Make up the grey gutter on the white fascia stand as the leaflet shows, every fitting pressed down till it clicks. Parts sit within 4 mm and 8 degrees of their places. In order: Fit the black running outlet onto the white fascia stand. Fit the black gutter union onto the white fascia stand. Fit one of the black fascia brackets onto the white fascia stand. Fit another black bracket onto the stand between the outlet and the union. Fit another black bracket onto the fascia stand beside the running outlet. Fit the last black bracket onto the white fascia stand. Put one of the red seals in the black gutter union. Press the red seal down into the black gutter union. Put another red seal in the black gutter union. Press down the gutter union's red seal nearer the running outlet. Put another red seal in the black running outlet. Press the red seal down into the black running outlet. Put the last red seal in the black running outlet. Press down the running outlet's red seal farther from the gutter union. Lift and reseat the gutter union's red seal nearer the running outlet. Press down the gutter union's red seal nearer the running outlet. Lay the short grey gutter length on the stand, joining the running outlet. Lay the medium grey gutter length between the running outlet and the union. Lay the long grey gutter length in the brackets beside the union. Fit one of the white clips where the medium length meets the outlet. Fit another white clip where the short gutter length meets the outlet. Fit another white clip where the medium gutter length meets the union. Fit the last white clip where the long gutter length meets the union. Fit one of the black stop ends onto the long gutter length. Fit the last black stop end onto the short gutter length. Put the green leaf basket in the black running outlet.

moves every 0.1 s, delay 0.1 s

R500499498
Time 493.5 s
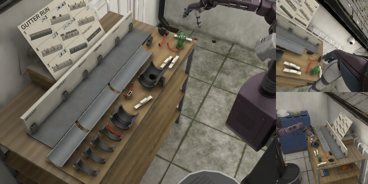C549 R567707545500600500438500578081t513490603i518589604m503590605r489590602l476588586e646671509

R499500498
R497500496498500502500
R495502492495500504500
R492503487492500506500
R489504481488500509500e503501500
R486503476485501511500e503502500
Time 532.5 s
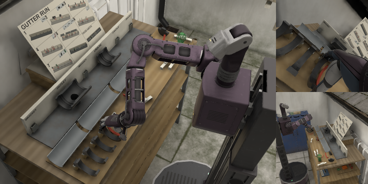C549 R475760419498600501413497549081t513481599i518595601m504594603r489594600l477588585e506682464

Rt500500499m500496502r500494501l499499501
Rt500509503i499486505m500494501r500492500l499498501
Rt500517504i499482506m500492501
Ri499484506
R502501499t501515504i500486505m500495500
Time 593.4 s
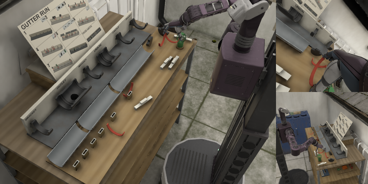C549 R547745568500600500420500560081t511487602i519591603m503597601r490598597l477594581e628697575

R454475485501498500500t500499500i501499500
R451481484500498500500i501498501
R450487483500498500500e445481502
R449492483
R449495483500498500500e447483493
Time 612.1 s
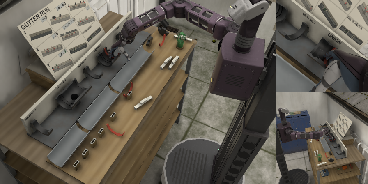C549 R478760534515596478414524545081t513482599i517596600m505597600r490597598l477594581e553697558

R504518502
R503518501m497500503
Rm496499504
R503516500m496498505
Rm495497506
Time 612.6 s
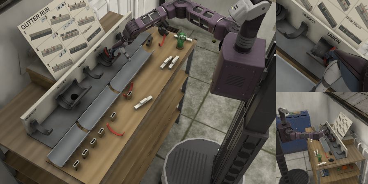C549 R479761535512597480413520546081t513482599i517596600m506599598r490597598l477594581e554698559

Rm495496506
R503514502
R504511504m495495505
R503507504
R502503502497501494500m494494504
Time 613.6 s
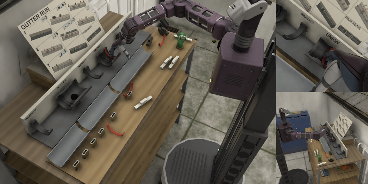C549 R479758535516596477414525545081t513482599i517596600m500593604r489597598l477594581e554696559

hold
Rm502503498
Rm502501499
R501499499t500504502i500495503m502494503r500494503l500492505
R501494499t500512505i500490505m501488504r500488504l500492506
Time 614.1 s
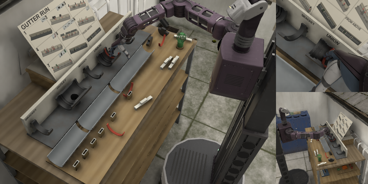C549 R478757535517596477415526545081t513482599i517596600m503597601r490597598l477594581e554696558

R501488499i500489505r500489503
R499483499502500501500t500506502i500497501m500499500r500496501l500498501
R497482500504500502500t500510503i500495502m500499501r500498500l500497502e500487499
R491483503507500505500t500499500i500497501m500497501r500498500l500499500
R485485506510500508500m500495501
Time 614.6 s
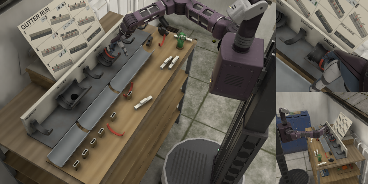C549 R476750536513598482414520547077t513496605i517585606m503586605r490585602l477585587e554691558

R485491509512501507500t500502500m500499500l500498501
R488498512512502505500t500523502i500490502m500496500
R488500513511503504500t500502501i501500500m500500499
R489500513510503504500t500511501i500494501m500496500
R494503507507502503500t500489498i500505498m500501500
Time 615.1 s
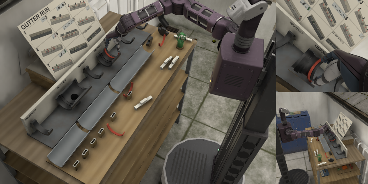C549 R469748542504600500414503552065t513504606i518580607m503582605r490584602l477582589e551690555

R498505501
R501505499
R501505499
R501504499
R501504499
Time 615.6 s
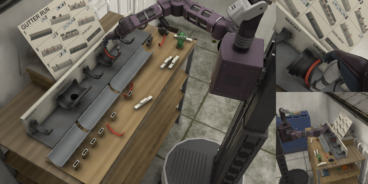C549 R468751544502600505415500553075t513496605i518583605m503583605r490584602l477582589e549692554

R501503499
R501503499
R501504499
R500504499t500501500
R500503499
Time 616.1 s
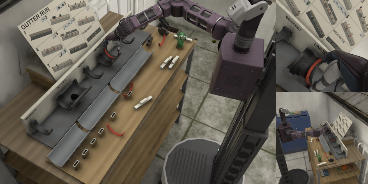C549 R468752544503600504415500553077t512493604i518583605m503583605r490584602l477582589e549693554

Rt501504501
hold
Rt501505502
Rt502500501i500505500m500506500r500505500l499505497
R500500499t502491496i500513495m500514496r500513496l500510494
R500498499t502489494l500510494
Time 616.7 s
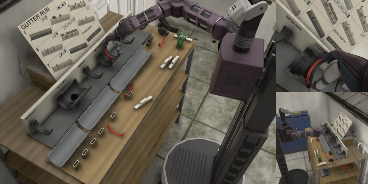C549 R468752544503600504415500553081t512491604i518587605m503586605r490587602l477584588e549693554

R500495499
R501494498499500500500t499496498l500504497
R500493493495497500500t499500500r500501500l499503498
R500492487491495499500
R508494486489496496500
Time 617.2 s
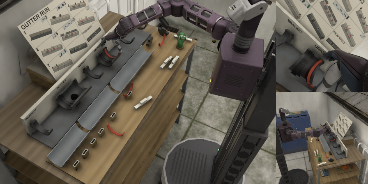C549 R468750541503600498413504549081t513483599i518596600m503597601r490597598l476594581e550692555

R518498486488499493500e509496508
R523506487489500492500e510499509
R522514489490500492500e509505508
R515518492492500494500
R508517496495500496500
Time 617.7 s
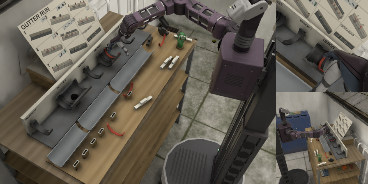C549 R478754535516597479414524546081t513483599i518596600m503597601r490597598l476595581e554694558

R503512497
R501507498
R501503499
hold
hold
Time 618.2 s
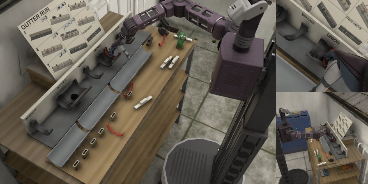C549 R479758535517596477415526545081t513483599i518596600m503597601r490597598l476595581e554696558

hold
R499500497
R498501495
R499502495
R500502497
R502505499
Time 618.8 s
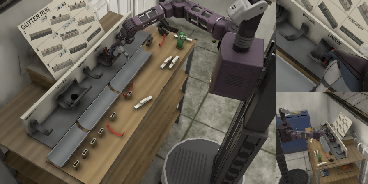C549 R478759534517596477415526545081t513483599i518596600m503597601r490597598l476595581e553696558

R503509500
R504512502
R505515503
R505517503
R504518502
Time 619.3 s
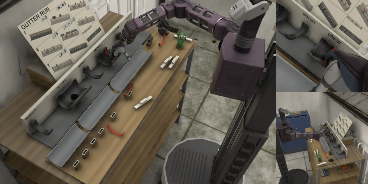C549 R479760534513597479414522545081t513483599i518596600m507597599r490597598l476595581e554698559

Rm496499503
R503516500m496498504
Rm496496505
Rm495496506
Rm495495506
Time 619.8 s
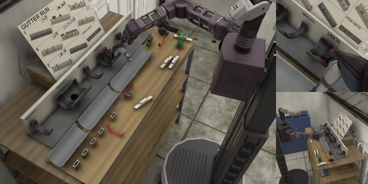C549 R479761535512597480413520546081t513483599i518596600m506600598r490597598l476595581e555698559

R503513502m494494506
R504510504m495493506
R503507504m494493505
R502503502m493492504
R501498500
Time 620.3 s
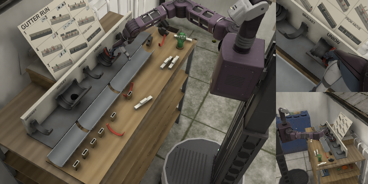C549 R479760535514597479413522545081t513483599i518596600m504599602r490597598l476595581e555697559

R500495499
R500494497
R500495495m501501498
R500497496m502504497
Rm502504497
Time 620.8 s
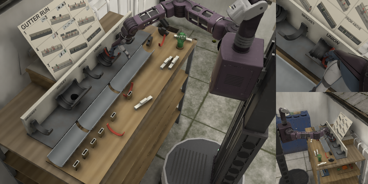C549 R479758535517596477415526545081t513483599i518596600m501594603r489597598l476595581e554696558

Rm503503498
Rm502501499
hold
R500501497
R499503495
R499503495
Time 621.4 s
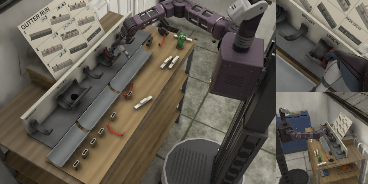C549 R478758534517596477415526545081t513483599i518596600m503596601r490597598l476595581e554696558

R500503497
R501506499e501499500
R503509500
R504512502
R505515504
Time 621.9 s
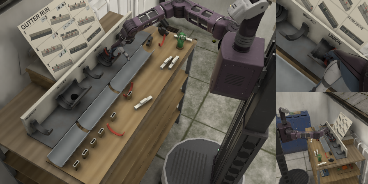C549 R478759534516596477414525545081t513483599i518596600m504596600r490597598l476595581e553696558

R505516503m498500502
R504518502
Rm497500504
Rm496499505
R503516500m496497505
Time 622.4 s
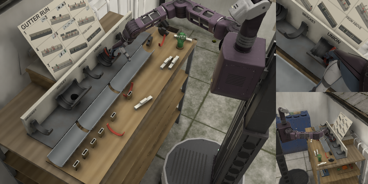C549 R479761535512597480413520546081t513483599i518596600m505600598r490597598l476595581e554698559

Rm496496505
Rm496495505
R503513502m495495505
R504510504m495494505
R503506504m495494505
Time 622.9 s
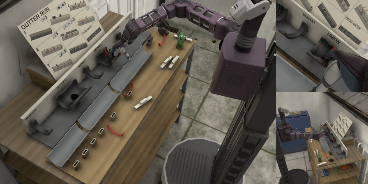C549 R479760535512597480413520545081t513483599i518596600m505599601r490597598l476595581e555697559

R502502502m494493505
R501498500m494493504
R500495499m494493502
R500495497m497493501
R500495496m499498499
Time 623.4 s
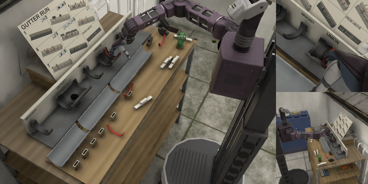C549 R479758535516596478414525545081t513483599i518596600m500593605r489597598l476595581e554696559

R500497497m501503497
Rm502504497
Rm502504498
Rm502502499
R501500498501500500500
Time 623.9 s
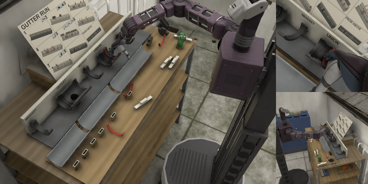C549 R479758535517596477415526545081t513483599i518596600m502596601r490597598l476595581e554696558

R501500497506499497500
R500500496511498494500
R499500496515498492500
R499501496516498491500e480492478
R499503496517497491500e479491475
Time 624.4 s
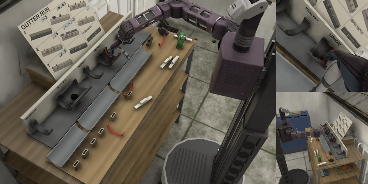C549 R479758534526596494416526548081t513483599i518596600m503597601r490597598l476595581e549694554

R499503496516497492500e480490474
R500502497511498494500e486491480
R500502498507499496500
Re496496493
R501501499
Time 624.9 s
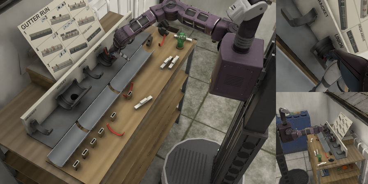C549 R478760534537592515417526550081t513483599i518596600m503597601r490597598l476595581e541690543

hold
hold
hold
R500500500
hold
R501500500
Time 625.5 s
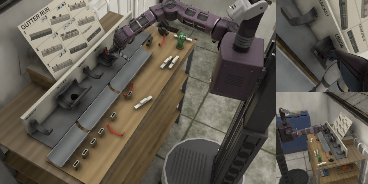C549 R478760534537592515417526550081t513483599i518596600m503597601r490597598l476595581e540690542

R501500500
R501500500
R501500500
hold
hold
